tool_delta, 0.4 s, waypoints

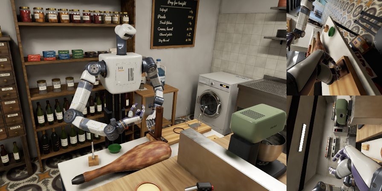R -9 471 1110, 27 -60 75, 96 11 -25, 12, tips 15 27 124, 15 66 125, 6 44 74, -10 40 66, -21 39 59. L 99 766 1363, 26 90 -33, 78 0 63, 21, tips 15 -22 124, 15 -71 125, 6 -45 63, -10 -43 56, -22 -42 51. Base. Camera 841, 1 34 94, 100 -3 0

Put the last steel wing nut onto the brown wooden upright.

R500500500500500500501t500499500i500501501m500500500r500500500l500500500 L501500503500500500485t502479495i503521494m500501500r500500500l501501501 B500500500
